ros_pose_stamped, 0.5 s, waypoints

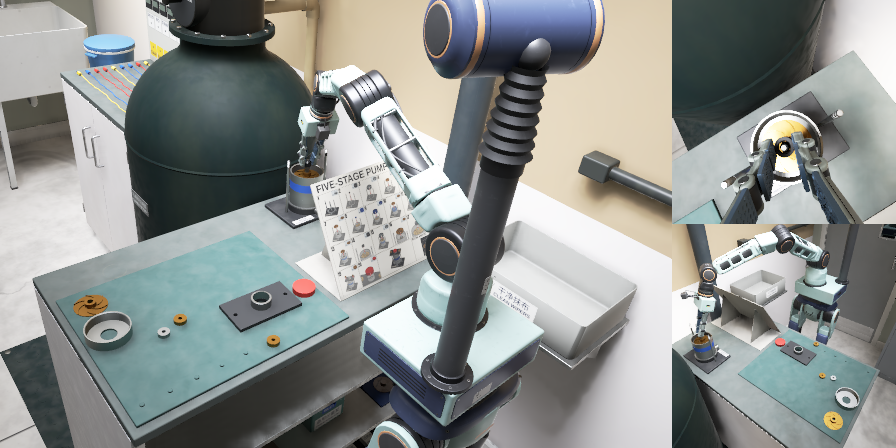R 746 -210 179, 34 -10 -94, -29 -96 0, 23. Base. Camera -459 779 974, 61 -57 -55, -64 -76 8
pose: {position: {x: 0.7463, y: -0.2097, z: 0.1786}, orientation: {x: 0.973, y: -0.144, z: 0.179, w: 0.025}}
gripper: {position: 0.0230}
base: {forward: 0.0000, left: 0.0000, turn_left: 0.000}

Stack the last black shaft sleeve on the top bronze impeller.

pose: {position: {x: 0.7462, y: -0.2095, z: 0.1579}, orientation: {x: 0.973, y: -0.144, z: 0.180, w: 0.027}}
gripper: {position: 0.0123}
